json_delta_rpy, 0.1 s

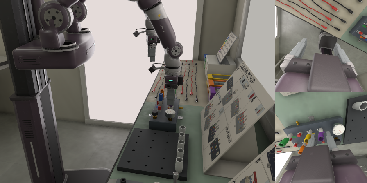R 488 -150 883, 1 0 -100, -29 -96 0, 36. L 444 220 984, 0 0 -100, 0 -100 0, 94. Base. Camera 294 -1039 1297, 5 92 -38, 100 -6 -1

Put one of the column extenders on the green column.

{"right": {"position": {"x": 0.4, "y": 0.1, "z": 8.5}}}
